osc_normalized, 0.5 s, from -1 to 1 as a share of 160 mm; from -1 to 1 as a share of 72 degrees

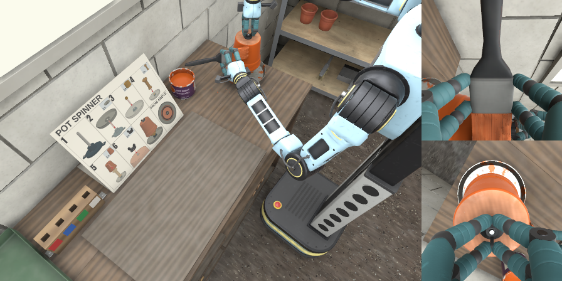R 591 -61 234, -1 0 -100, -67 74 1, 0, tips 18 -6 131, 19 7 131, -19 7 130, -19 -7 130. L 599 67 182, 86 -49 -10, 8 -7 99, 44, tips 19 30 131, 19 -31 131, -19 -30 130, -19 30 130. Base. Camera 83 757 935, 35 -40 -85, -76 -65 -1

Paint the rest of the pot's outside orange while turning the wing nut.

[0.000, 0.000, 0.000, 0.000, 0.000, 0.000, 1.00, 0.000, 0.000, 0.000, 0.000, 0.000, 0.000, 0.000, 0.000, 0.000, 0.000, 0.000, 0.000, 0.000, 0.000, 0.000, 0.000, 0.000, 0.000, 0.47, 0.000, 0.000, 0.000, 0.000, 0.000, 0.000, 0.000, 0.000, 0.000, 0.000, 0.000, 0.000, 0.000, 0.000, 0.000]
